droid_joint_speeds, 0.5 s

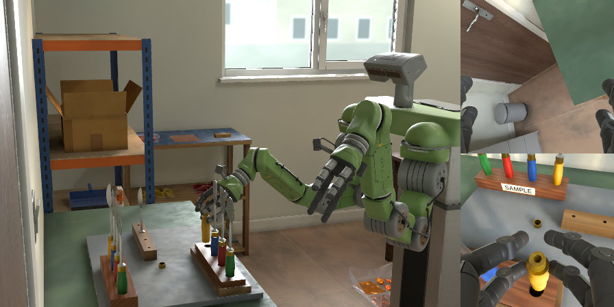R joints -11 -9 86 53 31 -90 112, 675 -63 164, 78 22 -58, 28 -96 0, 15, tips 18 -16 147, 18 15 147, -18 18 147, -18 -17 147. L joints 33 27 79 58 116 158 141, 542 469 352, 66 33 -68, -29 -72 -63, 126, tips 18 74 147, 18 -74 147, -18 -74 147, -18 74 147. Torso joints 544. Base. Camera 1104 1589 745, -29 -93 -22, -96 29 1

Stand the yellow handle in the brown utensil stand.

[-0.01, -0.08, 0.02, 0.06, 0.00, -0.01, 0.01, 0.88, 0.000, 0.000, 0.000, 0.000, 0.000, 0.000, 0.000, -0.005, -0.002, 0.000, 0.003, -0.003, 0.00, 0.00, 0.00, 0.00, 0.00, 0.00, 0.00, 0.00, 0.000, 0.000, 0.000, 0.000, 0.000, 0.000, 0.000, 0.000, 0.000, 0.000, 0.000, 0.000, 0.000, 0.000, 0.000, 0.000]
